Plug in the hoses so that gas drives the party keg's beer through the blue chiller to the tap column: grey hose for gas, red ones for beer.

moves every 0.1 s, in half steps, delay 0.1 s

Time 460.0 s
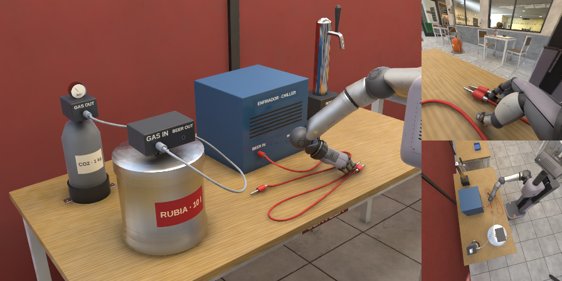C524 R601685596545574549574500432023t513515604i512564605m505537562r491534555e614606571

R521502487
R525502486
R525500490
R520500501
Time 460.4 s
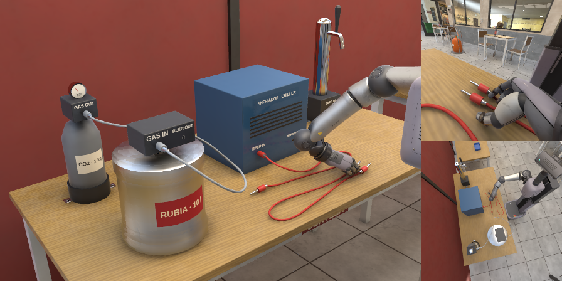C524 R604685594545574549574500432022t513515604i513562605m505537562r491534555e616605573

R515500515
R513500521
R513500519
R511500515
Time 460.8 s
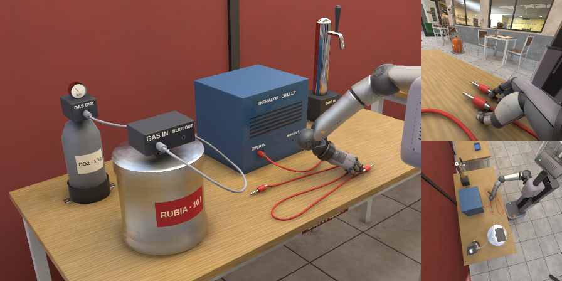C524 R607685596546574549574500432023t513515604i513563605m505537562r491534555e619604574

R507500510
hold
hold
hold
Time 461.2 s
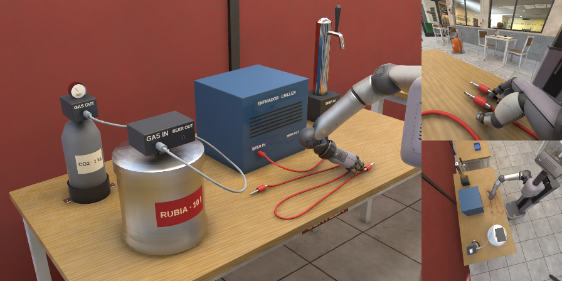C524 R608685598546574549574500432023t513515604i513564605m505537562r491534555e619604574

hold
R500500500500500500500t500501500i500499500
R500496502494504498500t500505500i500495500
R500494502488506495500
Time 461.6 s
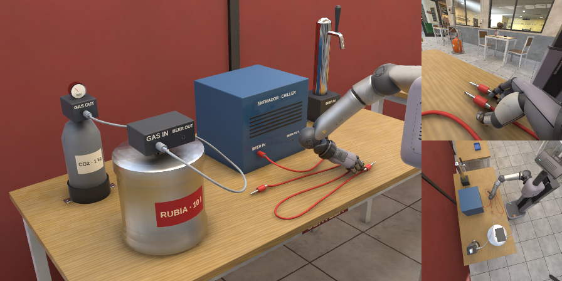C524 R608685598546574549573499432022t513515604i513564605m505537562r491534555e619604574

R504494504484508493500t500502500i500497500
R506496506486506493500t500512497i501488497m500500499r500500499
R509498509t500502500i500498500m500500501r500500501
R511502513t500510498i501489498m500500499r500500499
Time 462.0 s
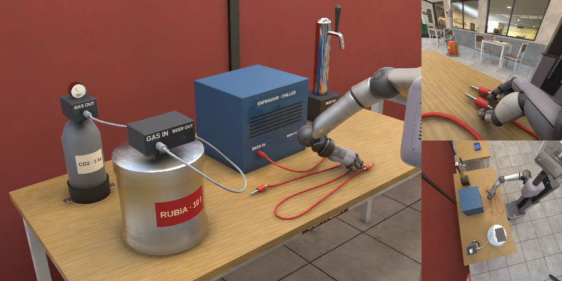C524 R609685599551576541570491430009t513524603i513554604m505537562r491534555e618607573

R509502509t500496501i500504501m500500501r500500501
R506504504500500500500
Rt500495501i499506501
hold
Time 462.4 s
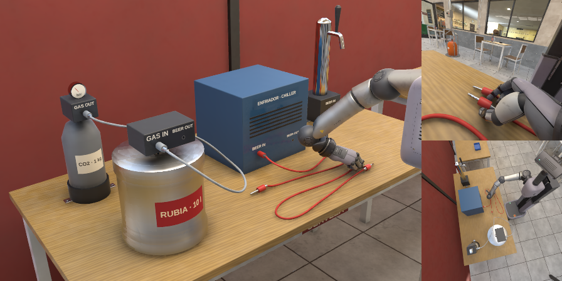C524 R611686601551576540570490429012t513522604i513556605m505537563r491534556e618608573

Ri499501500
hold
hold
Rt498498500
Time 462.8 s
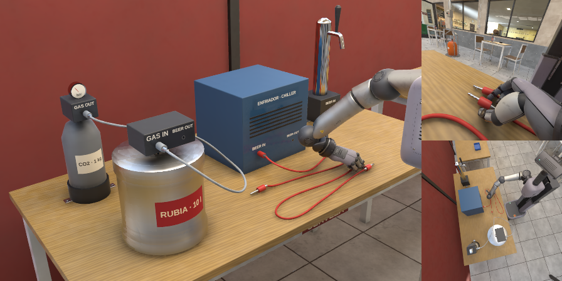C524 R611686601551576540570490429013t514522604i512558605m505537563r491534556e618608573

hold
Rt499504500i500495500
hold
Ri500495500
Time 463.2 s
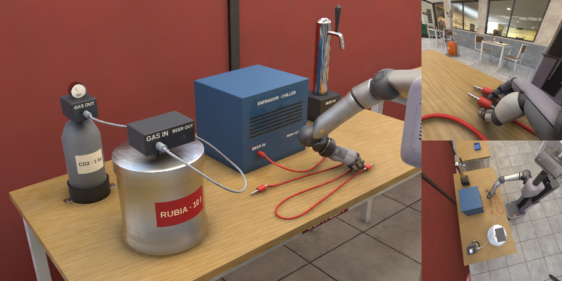C524 R611686601551576540570490429013t513522604i512557605m505537563r491534556e618608573

Rt499504500i500495500
Rt499504500i500497500
Rt500504499i501495499m500500499r500500499
Rt501515495i503485494m500500497r500500498
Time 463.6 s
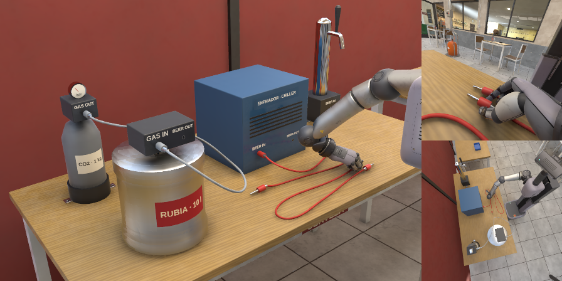C524 R611686601551576540570490429007t514525605i513553606m505537563r491534556e618608573

Rt502523490i505477489r500500497
Rt500515495i502485494m500500497
Rt500511496i502490496m500500497r500500498
R500500498r500500498
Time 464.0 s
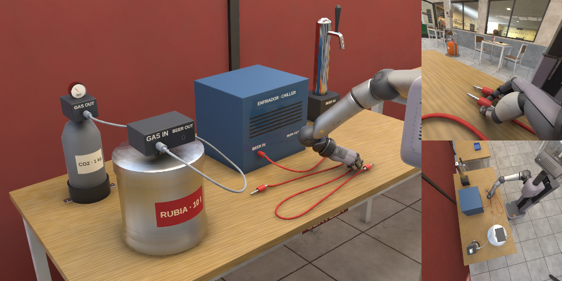C524 R611686601551576540570490429005t514526604i513551605m505537559r491534553e618608573

Rm500500497r500500498
Rr500500498
hold
Rt500511497m500500498r500500498
hold
Rt501514496i502486496m500500498r500501498
Rt501517494i503484494m500501498
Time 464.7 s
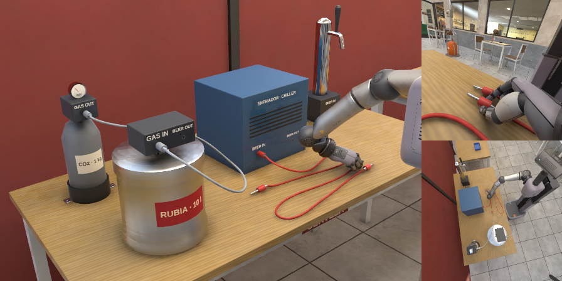C524 R611686601551576540570490429006t514526604i513551605m506537555r491534549e618608573

R500496498t501521492i503480491
R500488498t500513496i501487495r500501499
R498476498500498500500t501511497i498489496m500500499
R494462500502494502500t504511497r500501499
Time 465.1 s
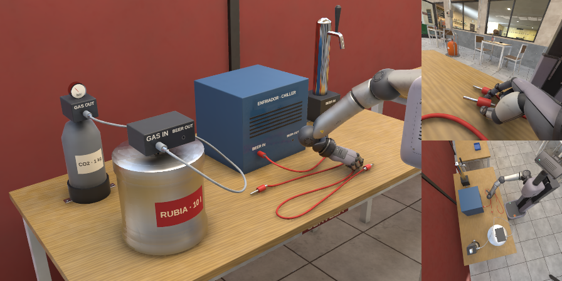C524 R611685601551576540570490430005t512527604i519550605m506538553r491535548e619607573

R488450501504486506500r500501499
R480442505505474510500i501490496
R478446505507470510500
R480456503507472510500
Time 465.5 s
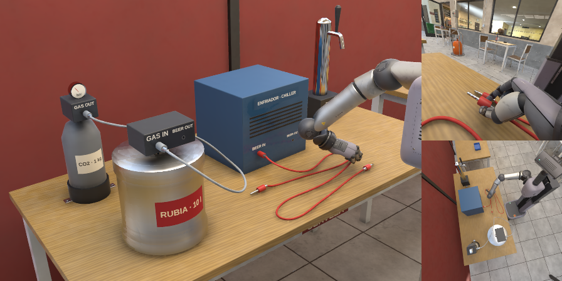C524 R609678601545577545576493435006t514526604i514551605m506538552r491536547e621600576

R486470501504482506500
R492484499
hold
hold
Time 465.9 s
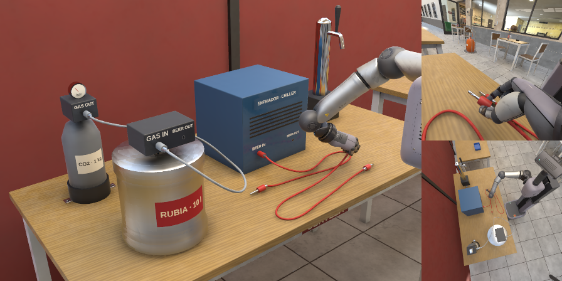C524 R606672602535578552584499445006t515526604i513551605m506538552r491536547e623593577

hold
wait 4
R500508494502502498500
R505520492502504496500
R507538488500508494500
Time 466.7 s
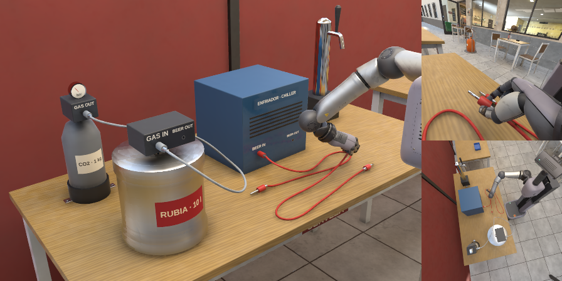C524 R605672602535578552584499445006t515526604i513551605m506538552r491536547e623593577

R509550489501512492500
R509554491501510492500
R506546492500506494500
R502534494
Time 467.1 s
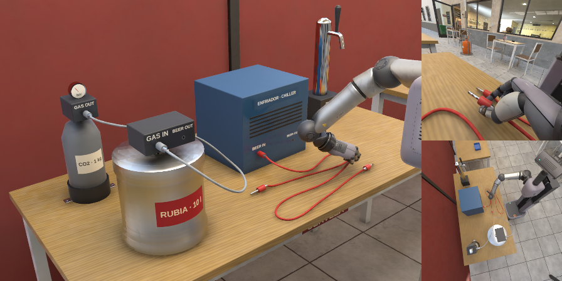C524 R607680601542576550580495440006t515526604i513551605m506538552r491536547e620600575

R500522496
hold
hold
hold
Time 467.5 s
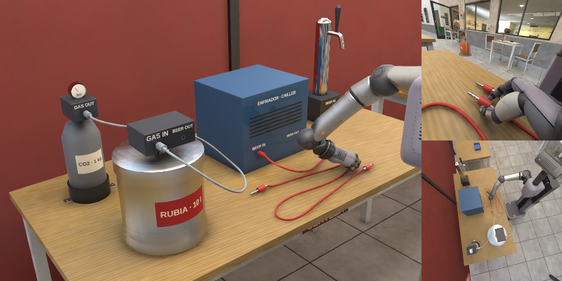C524 R608686600543575550580494440006t515526604i513551605m506538552r491536547e618605573

Rt500509497i501492498
Rt500503499i500497499
Rt500499500i500501500
Rt500498500i500502500
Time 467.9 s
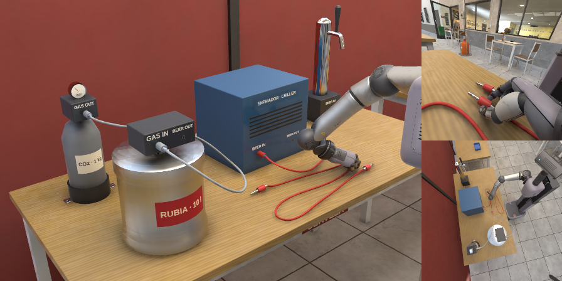C524 R607686600543575550580494440007t514526604i513552605m506538552r491536547e618605573

hold
hold
hold
R500498500
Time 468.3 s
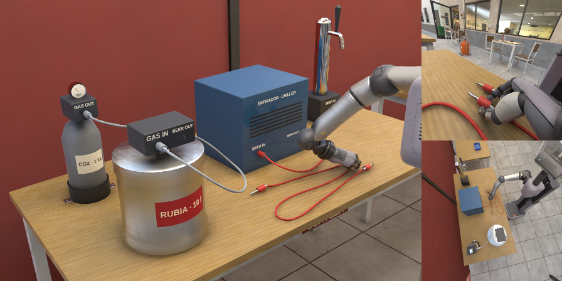C524 R607686600543575550580494440010t514524604i513554605m506538552r491536547e618605573

R502498500
hold
hold
Ri500499500
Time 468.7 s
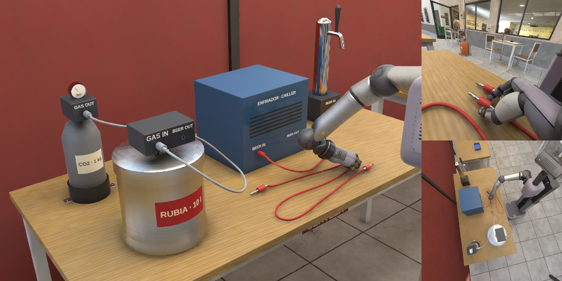C524 R608686600543575550580494440010t514524604i513554605m506538552r491536547e618605573

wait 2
Rt498504500i500496500m500499510r500498509
hold
Rt499500500i500499500
Rt500509497i501491497m500500502r500500501
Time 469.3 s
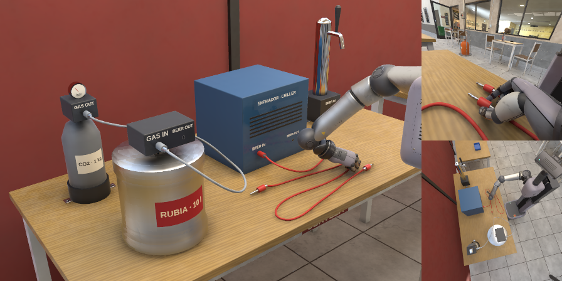C524 R608685601543575550580494440007t513525605i513553606m506536561r491534554e618605573

Rt502519493i504481492m500500498r500500498
Rt503527489i505475488
Rt503525489m500500497r500500498
Rt503525489i502475488m500500497r500500498
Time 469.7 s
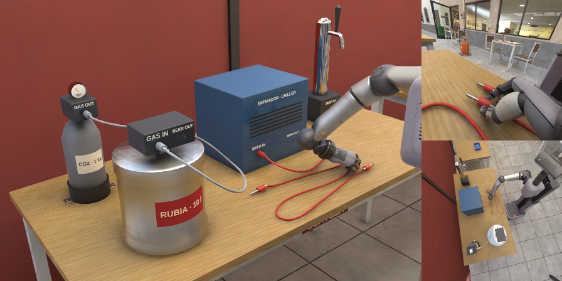C524 R608686601543575550580494440005t513527604i515551605m506537560r491534553e618605573

Rr500500498
Rm500500497r500500498
hold
Rt504524489m500500497r500500498
hold
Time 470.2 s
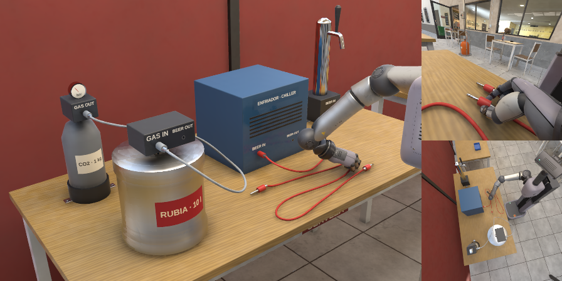C524 R608686600543575550580494440004t513527604i514551605m506537556r491534551e618605573

hold
R500492498i504474487m500501498r500501498
R500484500
R496472500502496502500
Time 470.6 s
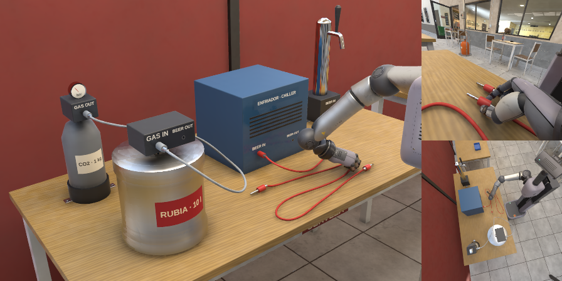C524 R608686600543575550580494440004t514528604i514552605m506537554r492534549e618605573

R492464499502490504500
R486458501503478508500i505475488r500501499
R480456505505466514500
R471460508507454520500
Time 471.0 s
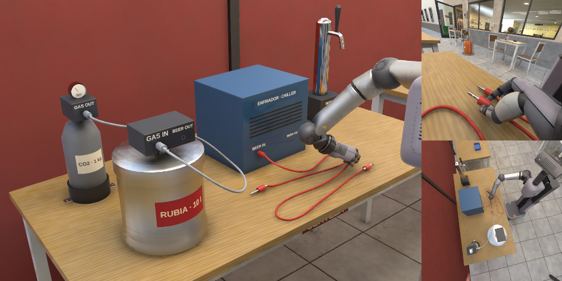C524 R606680601538576553583497445005t515527604i513551605m506538552r491535547e620599575

R467462512506448524500
R463466514504442526500
R461468514500440528500
R459476515498438528500
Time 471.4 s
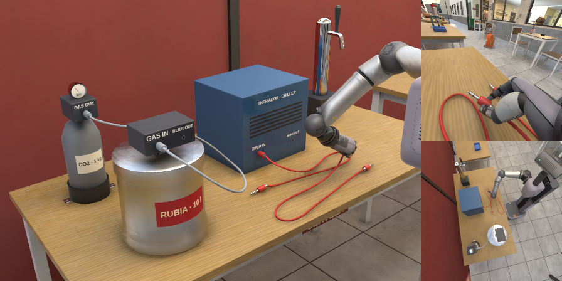C524 R600674604510577563595511472005t515527604i513551605m506538552r491536547e625588577

R459482517496438528500
R457492519494438528500
R453498521490438527500
R452506523488438525500
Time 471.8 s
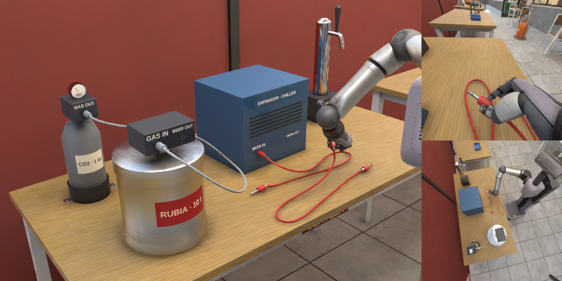C524 R593671607478577560597525504005t515527604i513551605m506538552r491536547e633581579

R450508523488440523500
R455508521487444521500e546506505
R461506522487450519500
R471504516489462513500
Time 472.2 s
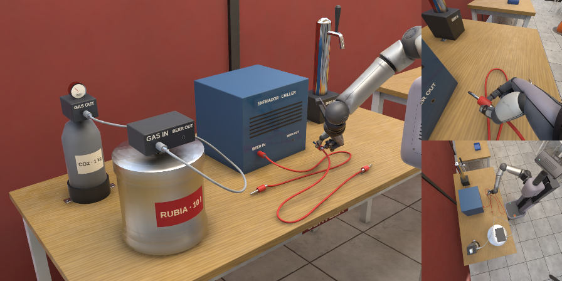C524 R583672610447575540584541535005t515527604i513551605m506538552r491536547e640580580

R479502511493474510500
R488500503
R494498500500494502500
hold
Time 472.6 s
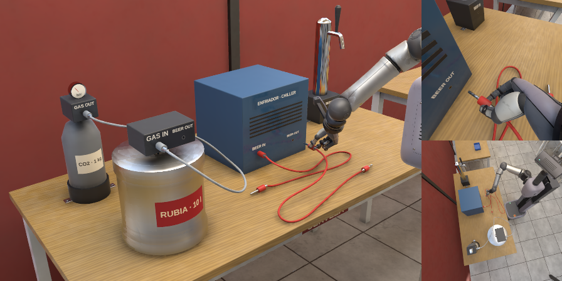C524 R578673613434572522571550550005t515527604i513551605m506538552r491536547e644581580

R500498498
hold
hold
R496498504498496500500
R489498509498494500500
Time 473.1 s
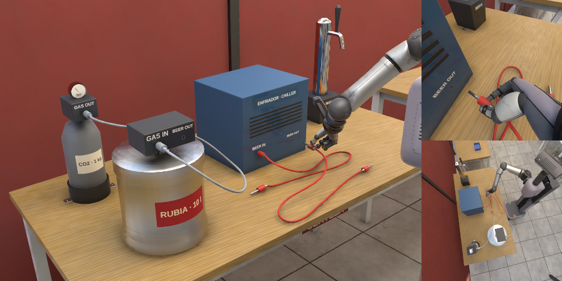C524 R577673613434572522570550551005t515527604i513551605m506538552r491536547e644581580

R481498521496488500500
R476498529496486498500
R476498527496486498500
R483498521498488500500
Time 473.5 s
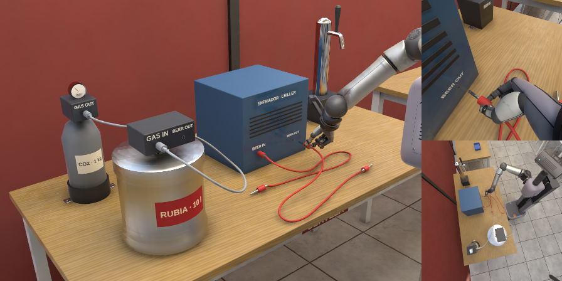C524 R574673617433572515567551554005t515527604i513551605m506538552r491536547e642581580

R489496509
R496496504
hold
hold
